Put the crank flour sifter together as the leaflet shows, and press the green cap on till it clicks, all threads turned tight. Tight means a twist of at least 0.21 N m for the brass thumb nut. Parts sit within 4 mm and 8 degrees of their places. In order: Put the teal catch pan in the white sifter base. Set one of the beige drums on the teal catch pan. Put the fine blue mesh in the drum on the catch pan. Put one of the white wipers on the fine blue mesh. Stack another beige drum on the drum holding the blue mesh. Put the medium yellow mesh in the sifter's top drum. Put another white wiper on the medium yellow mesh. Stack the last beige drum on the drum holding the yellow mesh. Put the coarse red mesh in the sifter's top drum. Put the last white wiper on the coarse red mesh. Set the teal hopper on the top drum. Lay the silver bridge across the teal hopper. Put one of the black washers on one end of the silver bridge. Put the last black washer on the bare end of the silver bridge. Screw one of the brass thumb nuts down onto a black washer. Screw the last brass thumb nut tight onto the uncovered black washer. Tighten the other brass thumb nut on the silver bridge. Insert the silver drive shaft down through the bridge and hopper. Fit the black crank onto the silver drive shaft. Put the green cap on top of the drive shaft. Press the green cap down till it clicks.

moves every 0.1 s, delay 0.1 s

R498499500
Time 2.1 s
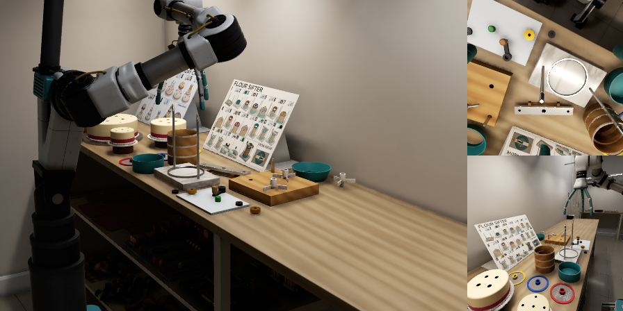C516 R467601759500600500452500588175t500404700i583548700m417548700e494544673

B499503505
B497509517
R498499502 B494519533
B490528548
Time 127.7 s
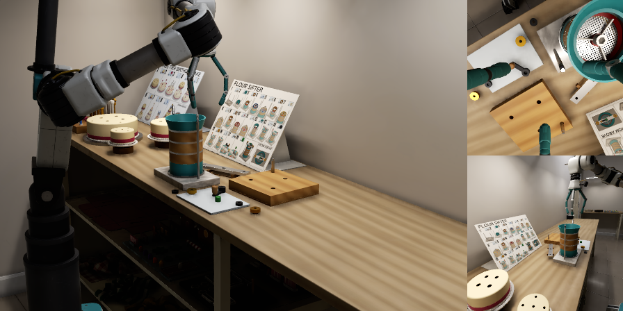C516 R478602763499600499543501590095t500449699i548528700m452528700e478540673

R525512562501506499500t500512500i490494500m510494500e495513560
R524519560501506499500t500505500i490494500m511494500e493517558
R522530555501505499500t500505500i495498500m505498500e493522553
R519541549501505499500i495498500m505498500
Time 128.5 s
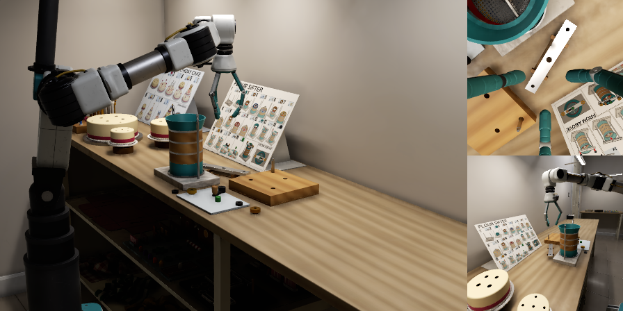C516 R494622799499600500553501585053t500467699i529517699m472516699e475554709

R501562505t500496501
R499557502500500499500
R499544501
R498530500
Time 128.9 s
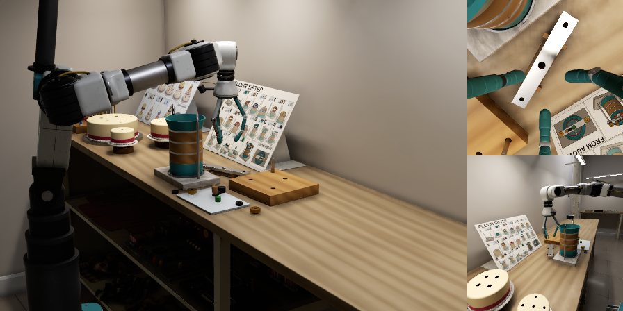C516 R495644802499600500554500584056t500466700i529517700m470517699e477564711

R498516500
hold
hold
hold
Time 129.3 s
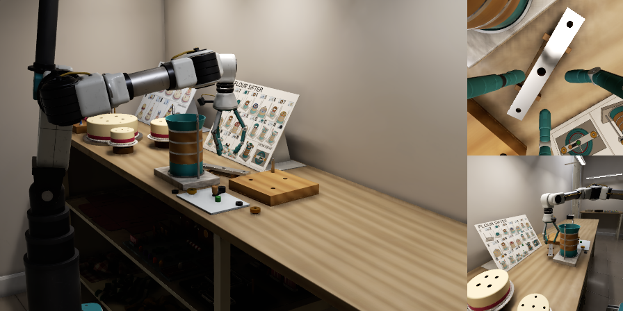C516 R495652801500600500554500584056t500465700i529517700m470517699e478569711

hold
R499502500
R499507500
R499516500501500500500e501507503
R499523501501500501500
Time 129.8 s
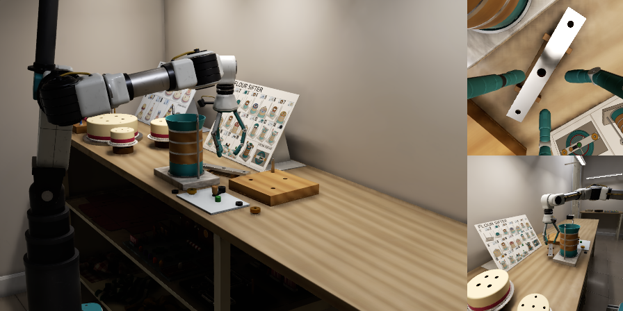C516 R495654801500600500554500584056t500465700i529517700m470517699e478569711

R499528501
R499529501
R498524501
R498517501
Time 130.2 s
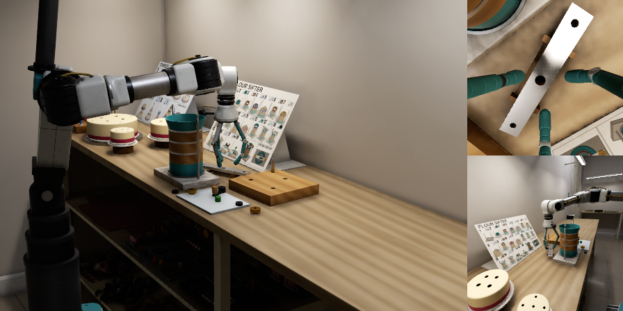C516 R495663802499600501554500584056t500465700i529517700m470517699e478574712

R498509500
hold
hold
Rt500503500i497498500m502499500
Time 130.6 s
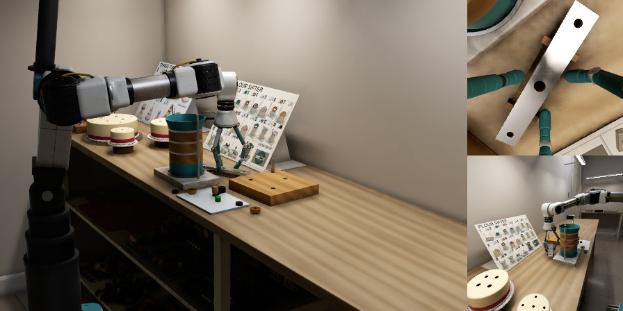C516 R494667802499600501554500584056t500465700i529517700m470517699e478576712

Rt500509500i493495500m507496500
Rt500513500i489494500m510494500
Rt500512500i490494500m510494500
Rt500504499i496497499m503498499
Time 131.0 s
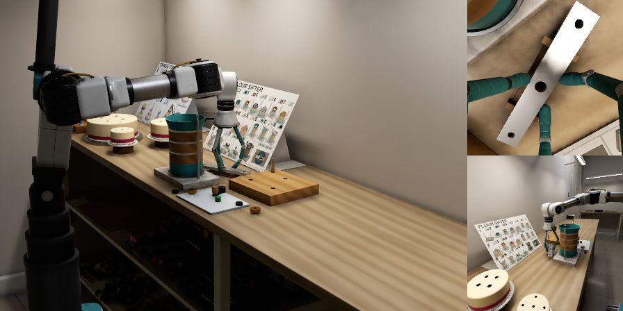C516 R494667802499600501554500584039t500474700i521513700m477514700e478576712

Rt500511495i489491495m511492495
Rt500519493i480485491m520486492
Rt500522493i480484491m520485492
Rt500525493i484483493m515485494
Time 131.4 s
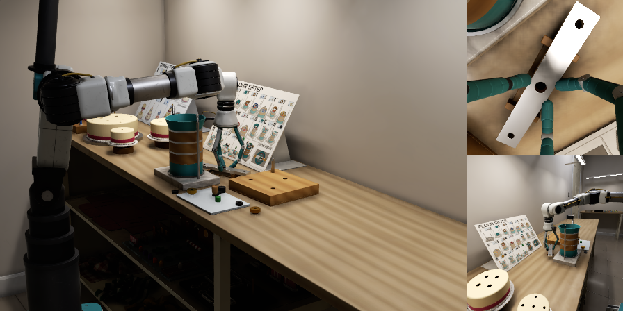C516 R495667802499600501554500584027t500475699i512512697m487512697e478576712

R499492501t500523493i490483494m508485495
R499484501i485486493m514486493
R499469500
R499456500e498479498
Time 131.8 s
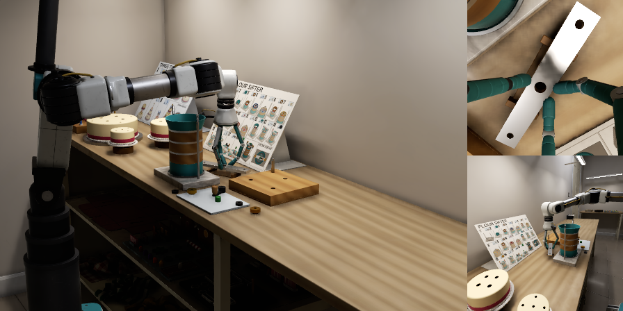C516 R495664802499600501554500584024t500475699i508512696m491512696e478576712

R499442500i490485494m510486495e496471498
R498435500500501501500e494468499
R498431500e492466500
R496431499
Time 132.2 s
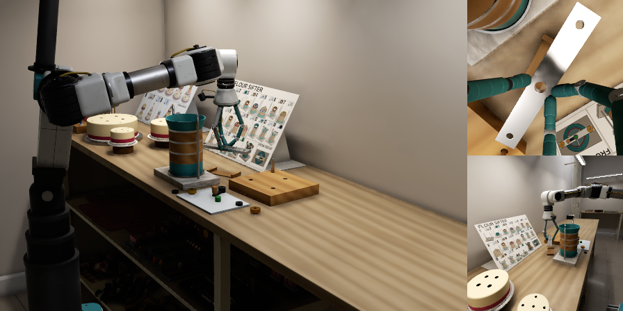C516 R495645802499600501555500584022t500475699i506512696m493512696e478567711

R491432496500503500500i492484495m508485495
R484434493500507500500
R473439486499512499500e492463486
R464446482499517499500e493463483
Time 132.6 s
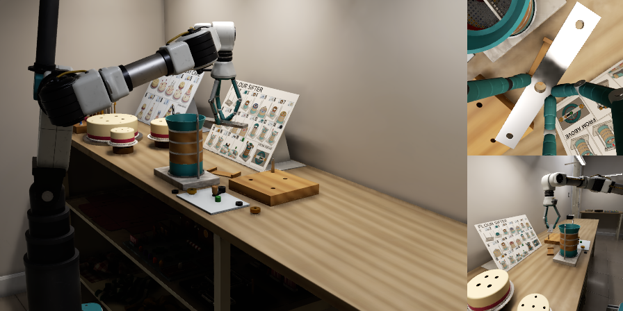C516 R492623800499600502559499581022t500475699i506512696m493511696e475555709

R456454478499520499500e493463477
R453462476499522500500i493483495m507485495e492465476
R454473476499521500500
R459484480499519500500
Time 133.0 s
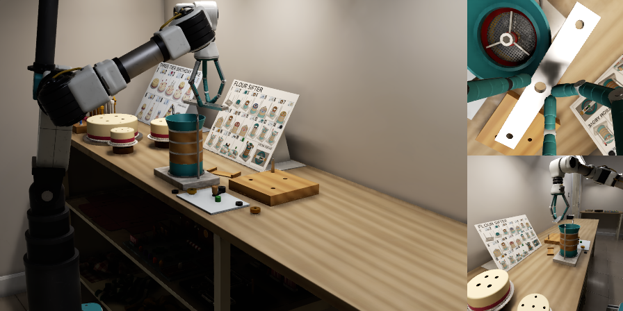C516 R478607793500600501576499565022t500474699i506511696m493511696e473542701

R472498487499513500500
R485508494i493482495m507484495
R495509498
hold
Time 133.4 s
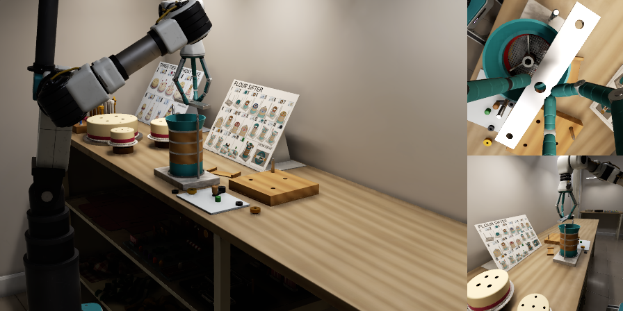C516 R469607788501600500584499554022t500474699i506511696m493511696e471536696

R498500501500500501500
R498499501i494481495m506483496
hold
hold
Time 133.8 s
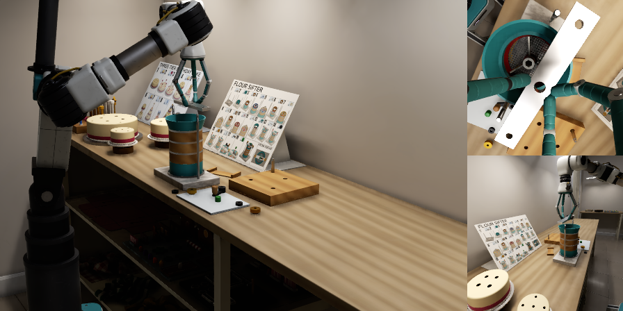C516 R469608788500600500584500554021t500474699i506511696m493511696e472537696

hold
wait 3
R497499500
R495500499i495482494m505484495
R494500498
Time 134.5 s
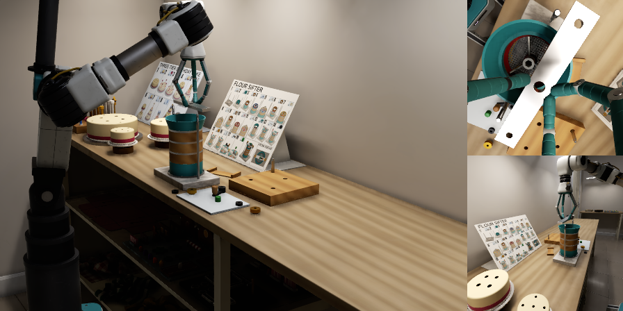C516 R468608788500600500584500554021t500473699i506510696m493510696e472537696

R493500497499499501500
R493500497
R493501497
R493501497499500501500m504484496
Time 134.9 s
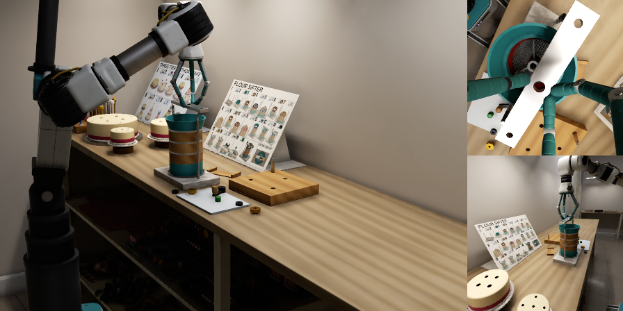C516 R467608787499600500584501554021t500473699i506510696m493510696e472537696

R493501497499500502500i496482496
R493501497
R493501497
R494502498499500501500i488487494m510488494
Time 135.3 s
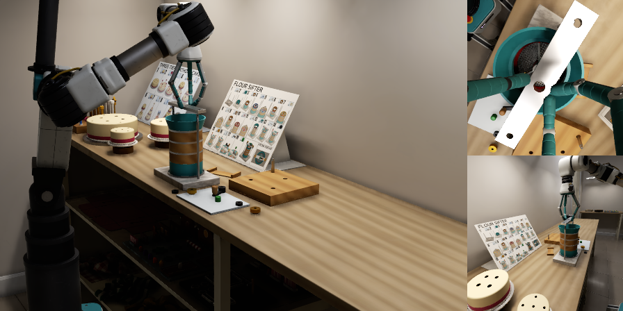C516 R465609785497600499584503554021t500473699i507510696m493510696e472537695

R496504499
R498506500
R499507501
R499506501
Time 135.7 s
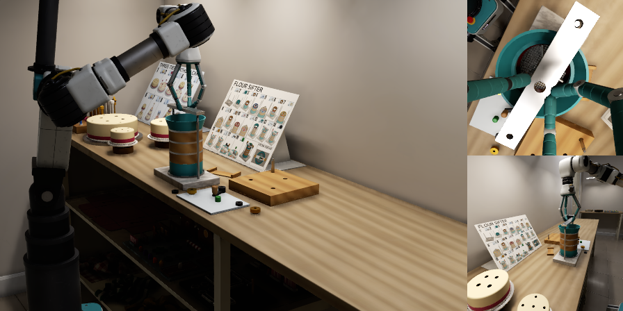C516 R464611785496600498584504555021t500474699i506511696m494511695e473538695

R498506501
R498506501
R499506500i491486494
R499506500
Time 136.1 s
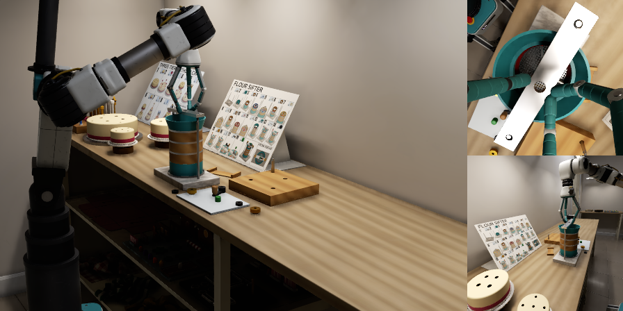C516 R464614785496600498584504554021t500474699i505511696m494511695e473539695

R499506500
R499506501
R499505501e501502501
R498505501e500500501
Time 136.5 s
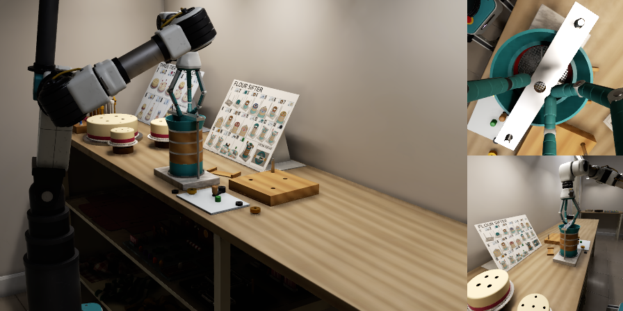C516 R464616785496600498584504554021t500474699i505511696m494511695e474540695

hold
hold
hold
hold
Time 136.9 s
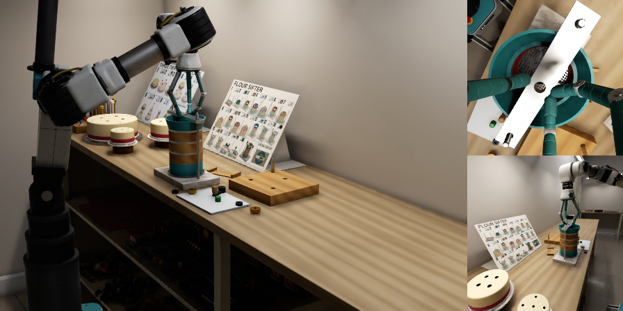C516 R464617785496600498584504554021t500474699i505511695m494511695e474540695

R499499501
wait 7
Rt500518495i493490496m507490496
Rt500506499i498496499m502497499
Rt500499500i501500500m499500500
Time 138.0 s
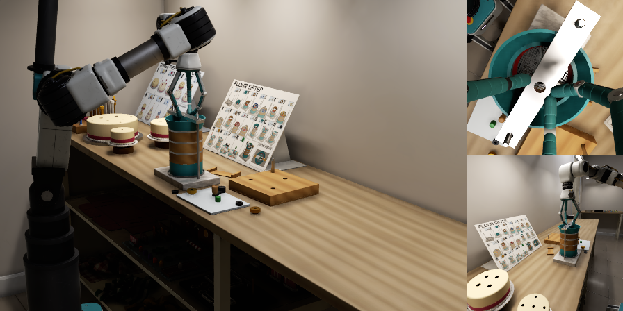C516 R464617785496600498584504554021t500474699i505511696m494511695e474540695

Rt500499500i501500500m499500500
Rt500499500i502501500m498501500
Rt500499500i502501500m498501500
Rt500495500i509503501m492503501
Rt500488500i519506503m482506503
Rt500491500i519505503m482505503
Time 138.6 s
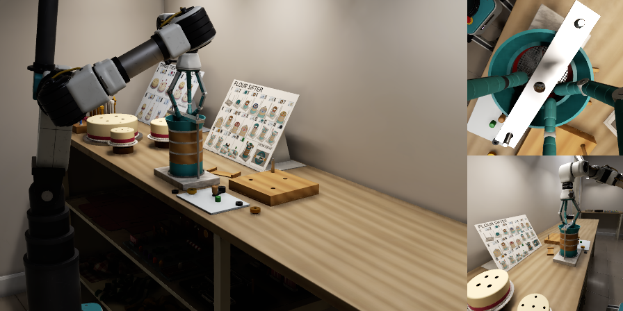C516 R464617785496600498584504554034t500468699i512514696m487514696e474540695

Rt500497500i513503502m487503502
Rt500503500i506500501m494500501
R498495500t500504500
R498488499m498500500
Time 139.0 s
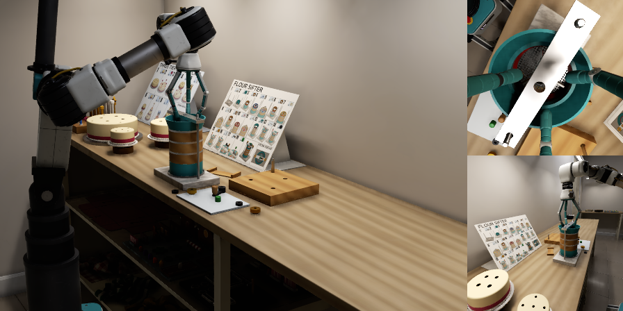C516 R464617785496600498584504554057t500463699i529518699m471518699e474540695

R498476495500498499500i501500500m499500500
R496468489500496499500t500502500i498498500m502498500
R492476473500492499500t500508500i493496500m507495500
R488492456501488499500t500512500i490494500m510494500e507495457
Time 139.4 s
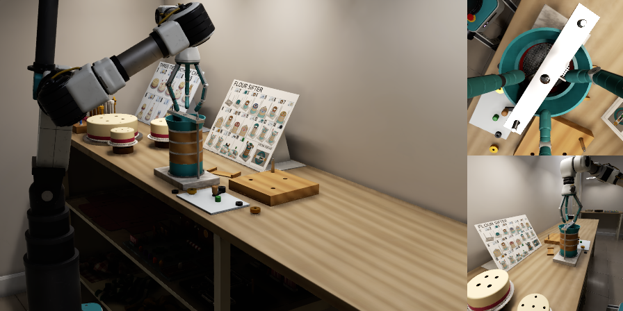C516 R463609783497600498582503557054t500466699i529517699m471517699e473537693

R486507444501485499500t500504499i495497499m504498499e511502447
R486515440501483499500t500510498i487493497m513493497e511506443
R486524443500484499500t500502500i498499500m502499500
R487534449500485499500t500506499i493496498m506496499
